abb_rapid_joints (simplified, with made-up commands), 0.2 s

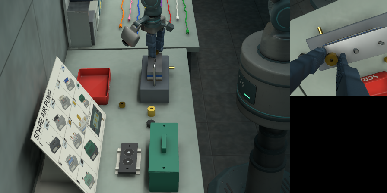R joints 24 31 115 -1 34 31, 474 -200 131, -1 0 -100, 81 59 -1, 29. Torso joints 264. Camera 965 1348 1146, -22 -77 -60, -95 30 -2
MoveAbsJ [24.1,30.8,115.0,-0.7,34.3,30.6], v10, fine, tool0;
g_MoveTo 29.0;
Set_torso [263.6];

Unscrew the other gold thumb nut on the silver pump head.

MoveAbsJ [24.7,31.3,114.1,-0.7,34.5,60.4], v40, fine, tool0;
